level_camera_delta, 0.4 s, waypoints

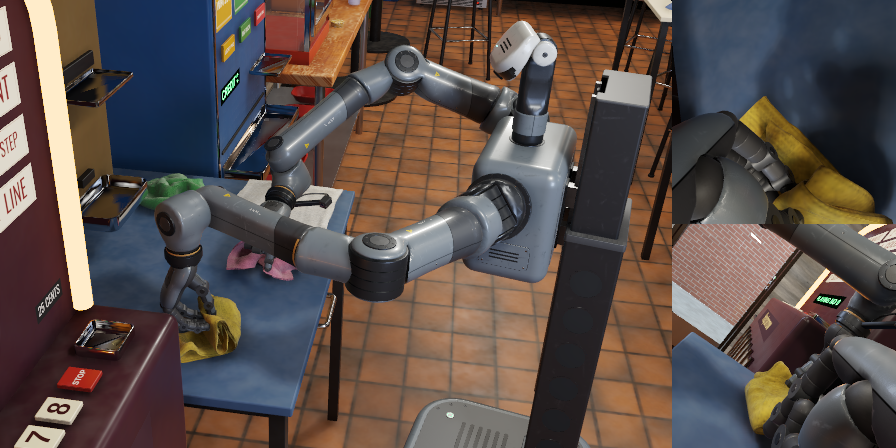R -113 865 1393, -17 85 -50, -26 -53 -81, 0, tips 24 43 81, 23 47 124, 6 44 75, -13 40 67. L -212 877 1233, 58 80 16, 77 -60 21, 4, tips 17 -36 123, 24 -57 124, 6 -58 124, -13 -53 121. Base. Camera 1705, 2 48 88, 100 -3 0

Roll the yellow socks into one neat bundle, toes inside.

R500500500t500500499i500499500m500500500r500500500 L482518498504490483496t501493498i499504499m500502499r500500500 B500500500
